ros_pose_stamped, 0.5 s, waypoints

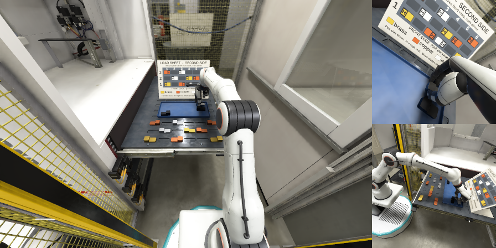R 849 62 45, 2 0 -100, 100 3 2, 23, tips 21 45 176, 34 89 178, 9 90 177, -14 58 88, -30 57 79. Base. Head 0 42. Camera 26 157 562, 74 0 -67, 0 -100 0
pose: {position: {x: 0.8493, y: 0.0619, z: 0.0446}, orientation: {x: 0.697, y: 0.717, z: 0.007, w: 0.005}}
gripper: {position: 0.0235}
thumb: {thumb_x: 0.0210, thumb_y: 0.0450, thumb_z: 0.1760}
index: {index_x: 0.0338, index_y: 0.0895, index_z: 0.1779}
middle: {middle_x: 0.0086, middle_y: 0.0902, middle_z: 0.1771}
ring: {ring_x: -0.0141, ring_y: 0.0576, ring_z: 0.0880}
little: {little_x: -0.0299, little_y: 0.0569, little_z: 0.0794}
base: {forward: 0.0000, left: 0.0000, turn_left: 0.000}
head: {pan: 0.002, tilt: 0.732}

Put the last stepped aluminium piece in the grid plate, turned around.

pose: {position: {x: 0.8452, y: 0.0627, z: 0.0722}, orientation: {x: 0.709, y: 0.705, z: 0.007, w: 0.006}}
gripper: {position: 0.0088}
thumb: {thumb_x: 0.0239, thumb_y: 0.0716, thumb_z: 0.1673}
index: {index_x: 0.0318, index_y: 0.0761, index_z: 0.1739}
middle: {middle_x: 0.0080, middle_y: 0.0780, middle_z: 0.1723}
ring: {ring_x: -0.0140, ring_y: 0.0592, ring_z: 0.0812}
little: {little_x: -0.0299, little_y: 0.0584, little_z: 0.0749}
base: {forward: -0.0001, left: 0.0000, turn_left: 0.000}
